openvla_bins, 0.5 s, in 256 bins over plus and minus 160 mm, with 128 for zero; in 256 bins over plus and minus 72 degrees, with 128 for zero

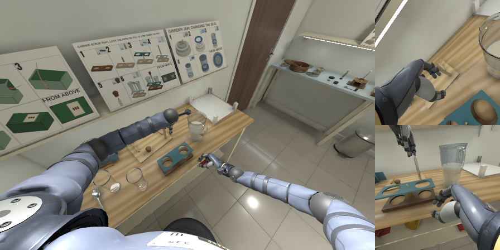R 81 231 766, -72 41 56, -11 -86 49, 14, tips 15 32 125, 23 61 126, 7 61 125, -10 40 66, -21 39 60. L -117 29 766, -2 70 71, 49 62 -61, 43, tips 15 -17 125, 24 -75 126, 6 -75 125, -10 -41 66, -21 -39 59. Base. Head 11 48. Camera 778, 0 -67 -74

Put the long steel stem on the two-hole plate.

128 128 128 128 128 128 37 128 128 128 128 128 128 128 128 128 128 128 128 128 128 128 98 92 156 132 136 134 92 128 124 128 128 131 128 128 129 128 127 128 128 128 128 128 128 128 128 128 128
